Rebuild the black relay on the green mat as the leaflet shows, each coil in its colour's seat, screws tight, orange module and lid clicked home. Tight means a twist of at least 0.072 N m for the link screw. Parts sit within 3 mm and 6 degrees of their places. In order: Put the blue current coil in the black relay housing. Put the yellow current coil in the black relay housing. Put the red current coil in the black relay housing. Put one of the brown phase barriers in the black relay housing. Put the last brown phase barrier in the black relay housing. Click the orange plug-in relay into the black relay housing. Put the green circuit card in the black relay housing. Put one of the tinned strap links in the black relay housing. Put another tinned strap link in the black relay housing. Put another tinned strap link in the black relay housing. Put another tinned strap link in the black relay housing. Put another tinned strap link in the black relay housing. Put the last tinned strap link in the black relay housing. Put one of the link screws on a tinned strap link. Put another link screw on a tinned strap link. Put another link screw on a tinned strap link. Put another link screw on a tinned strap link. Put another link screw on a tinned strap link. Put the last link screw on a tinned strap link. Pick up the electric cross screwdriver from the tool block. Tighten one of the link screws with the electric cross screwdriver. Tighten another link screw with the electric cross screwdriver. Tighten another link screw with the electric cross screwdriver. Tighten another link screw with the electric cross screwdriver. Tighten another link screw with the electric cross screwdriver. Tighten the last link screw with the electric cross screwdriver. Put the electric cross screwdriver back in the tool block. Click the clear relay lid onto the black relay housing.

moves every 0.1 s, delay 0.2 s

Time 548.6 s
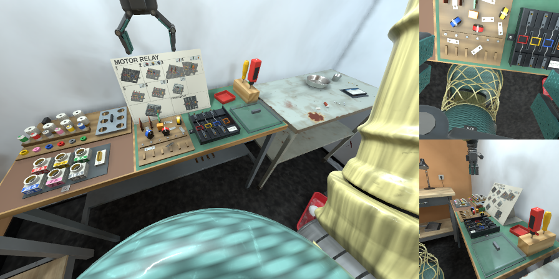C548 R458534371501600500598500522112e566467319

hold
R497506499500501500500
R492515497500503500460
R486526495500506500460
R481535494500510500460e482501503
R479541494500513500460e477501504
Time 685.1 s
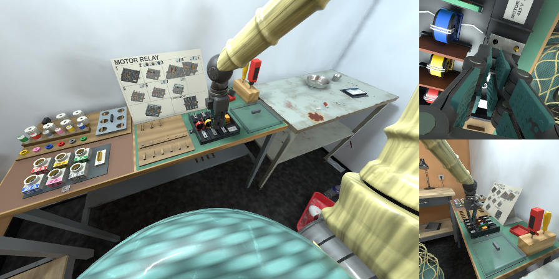C548 R510604369501600499537499407008e581467314

R499503500500500498500
R499505500500500498500
R499505500
hold
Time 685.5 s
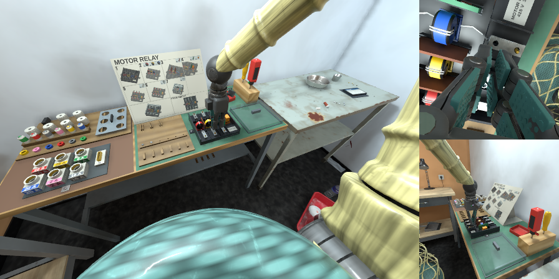C548 R510606369503600499537498407008e579467315

R500501500
R500503500
R499504499
R499503500
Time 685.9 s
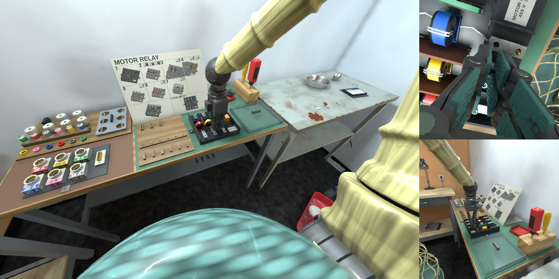C548 R510607369503600499537498407008e579467315

hold
hold
R500501499500500500510
R500501499500500500505
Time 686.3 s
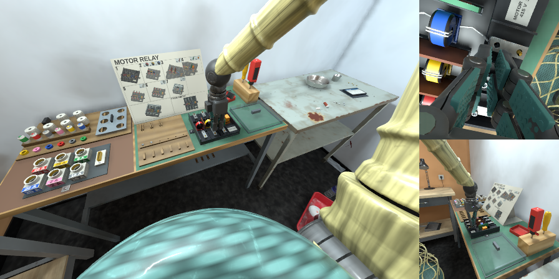C548 R510608369503600499537498407008e578468316

hold
hold
R500495500
R500488500
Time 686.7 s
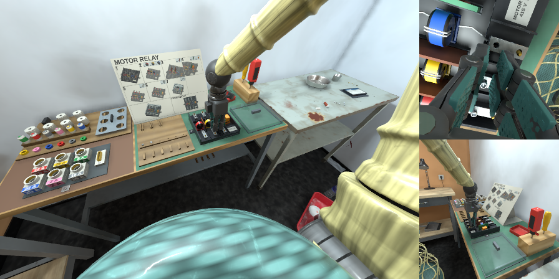C548 R510608369503600499537498407013e578468316

R493484499
R482483496e495496496
R468487493500500500504e483496500
R455494490e468497504
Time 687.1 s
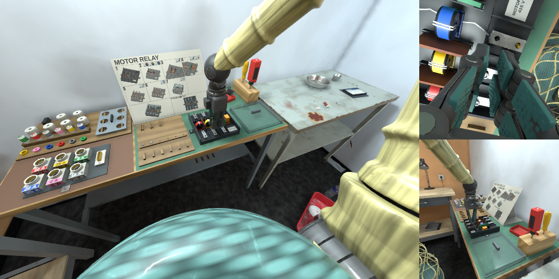C548 R508603368502600499537498407013e579466314

R446500488e459498506
R444502487500500501500e457500507
R445502487e458501506
R445501487e458502505
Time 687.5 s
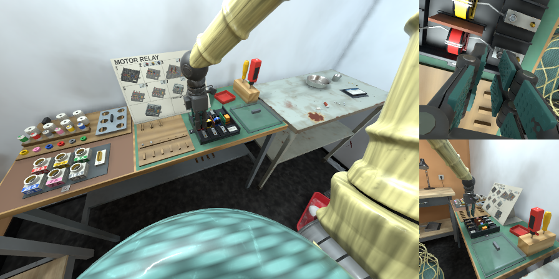C548 R485601363503600499537498407017e562465315

R445502487e459503504
R445502487500500502500e459504503
R447503488e460506502
R449506489e460508503
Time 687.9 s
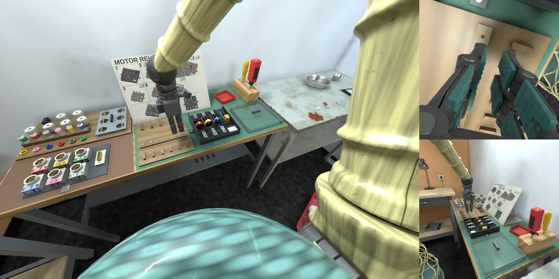C548 R461601358502600499536499407017e543466317

R458511491e466509504
R472515494
R486515497
R495512499
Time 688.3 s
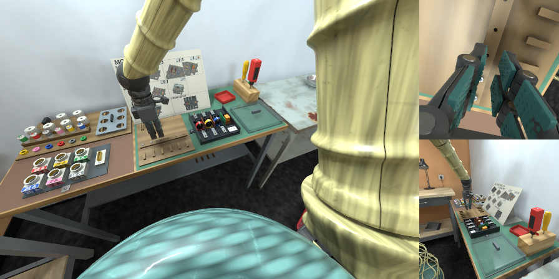C548 R443605354501600499537499407017e527469318

R499508500
R501503500500500501500
hold
hold
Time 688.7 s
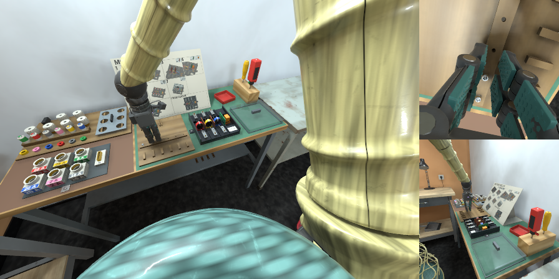C548 R442609353501600499536499407017e524471319

hold
R500506500
R500512500
R500511500
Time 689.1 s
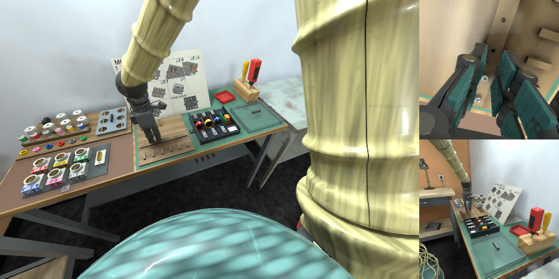C548 R442610353500600499536499407017e524471319

R500505499
R500501499
hold
R499500500500500500483
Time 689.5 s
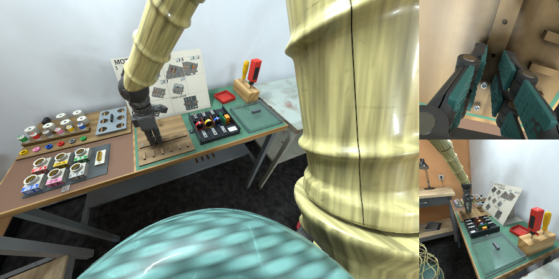C548 R442613353500600499536499407017e522472320

R500500500
hold
hold
hold
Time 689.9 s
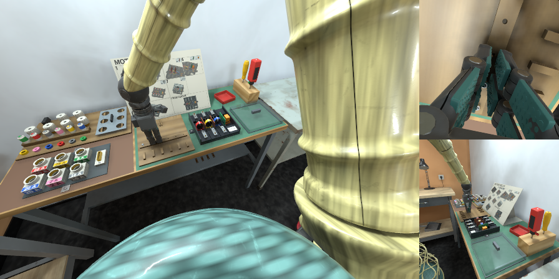C548 R442613353500600499536499407008e522472320

hold
R500496500e504499501
R500492500e506498500
R500488500e506496497
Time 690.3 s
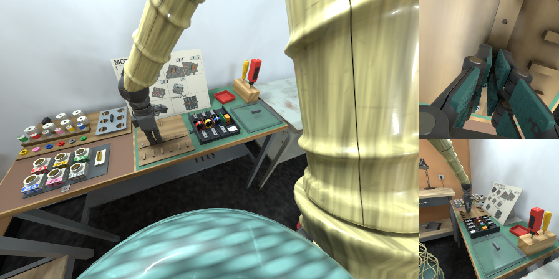C548 R442613353500600499536499407008e523472320

R501485500e508495496
R507480505e516493496
R516476511e525492497
R528480519e532494502
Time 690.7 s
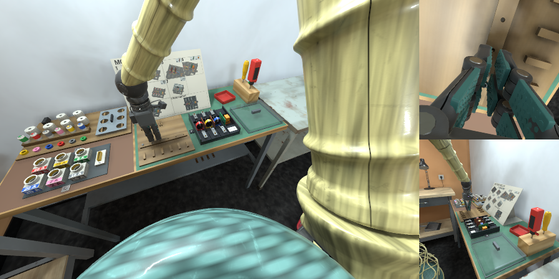C548 R444606354500600500537500407008e528470318

R538487526e536497505
R542493530e537500507
R543497530e535502508
R543499529e533503508
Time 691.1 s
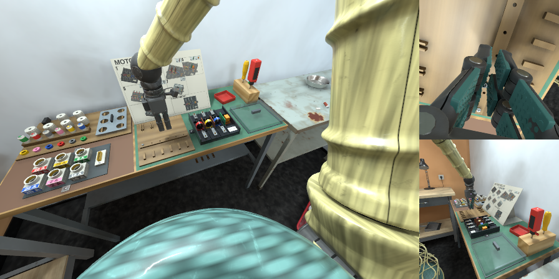C548 R458600364500600499536499407008e543468320

R543500529e532504507
R543500530e532505506
R543500530501500499500e532506506
R543499530e531506505
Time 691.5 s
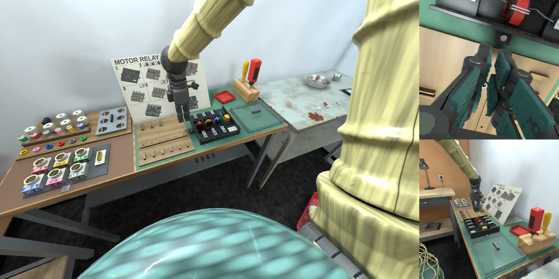C548 R477599377500600499537499407008e558470324

R542499529e530507505
R542500529e529508505
R542502529e527509505
R537505526e523509506
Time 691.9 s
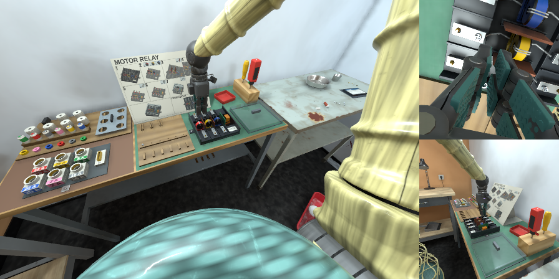C548 R494599388500600499537499407008e569473326

R529508521e517509506
R518510513
R510511507
R503507502
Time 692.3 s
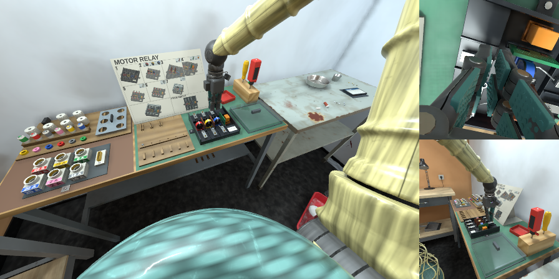C548 R509603399500600499536499407008e580478329

hold
hold
hold
R500502500501500499500
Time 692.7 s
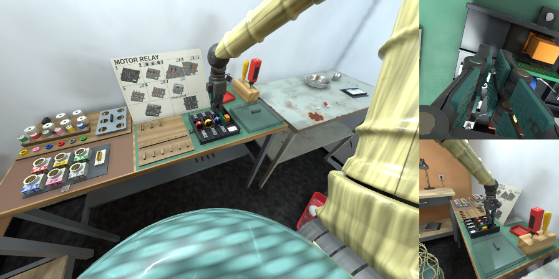C548 R510604400500600500537500407008e580478330

R500504500501500498500
R499505500
R499505500
R500505500
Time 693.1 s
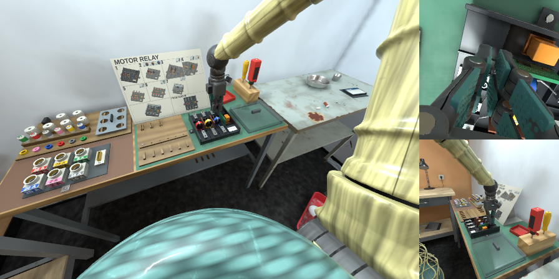C548 R510606400502600501537500407008e578478330

R500505499
hold
hold
R500502500500500499510
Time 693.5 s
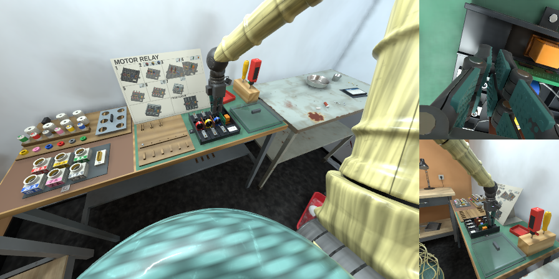C548 R510608400502600501536500407008e577478331

R500502500500500499505
hold
hold
R500496499
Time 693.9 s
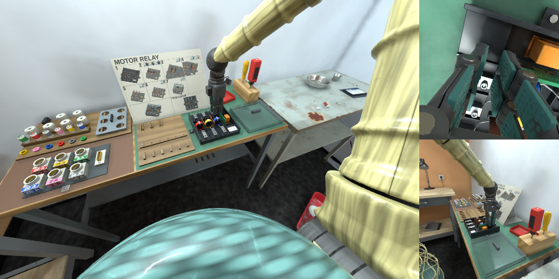C548 R510608400502600501536500407013e577478331

R500489499e506498497
R494483496e504495494
R485482491
R473487483500500500504
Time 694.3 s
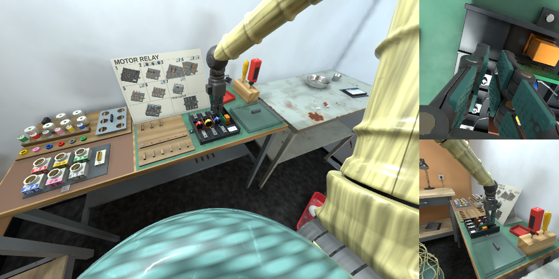C548 R509604399502600501536500407013e578477329

R462493475e476491494
R456498471499500500500e471492496
R454501470e467493497
R453501470e466494496
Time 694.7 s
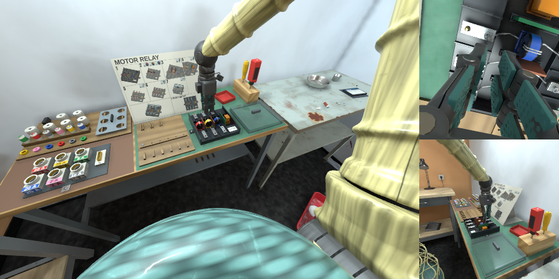C548 R497600391503600501536500407017e572474327

R454501469e467495495
R454501469499500501500e467496495
R454501470e466496495
R454501470e466498495
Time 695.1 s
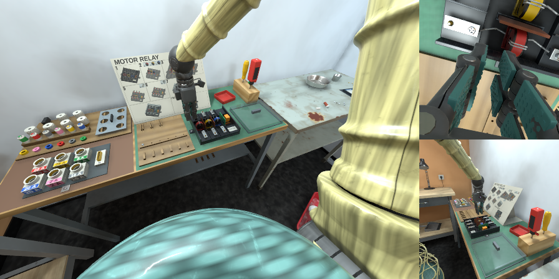C548 R474601377503600500536499407017e553470324

R454500470e466499494
R454500470499500501500e466500493
R454501470e465501493
R456503471499500500500e466502494
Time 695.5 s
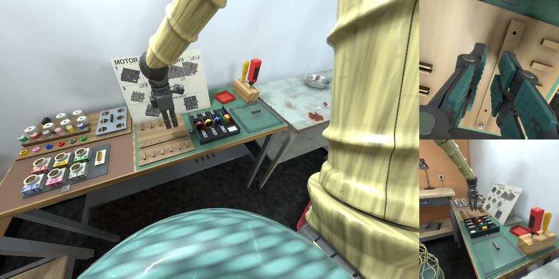C548 R454601363503600499536498407017e537469321

R458505473e467504494
R466510478499500501500
R478514485
R489515493
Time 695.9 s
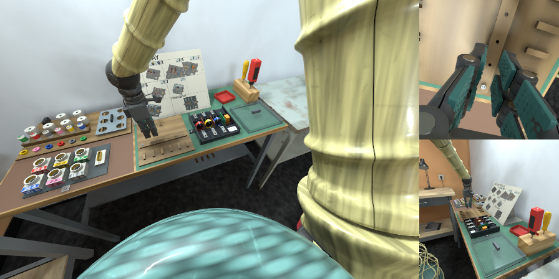C548 R437603352503600498536497407017e523471318

R496512498
R499507499
R501503500
hold
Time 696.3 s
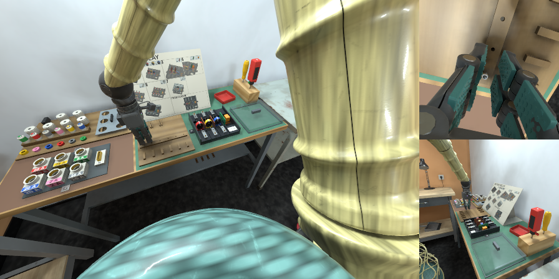C548 R433609350502600498536497407017e518473318

R500500500
hold
R500503500
R501509500
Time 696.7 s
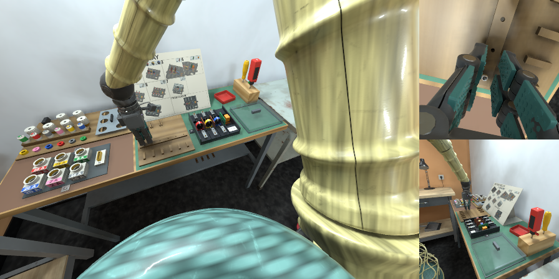C548 R434609350502600498536497407017e518473318

R501512500501500500500
R500508500
R499503500
hold
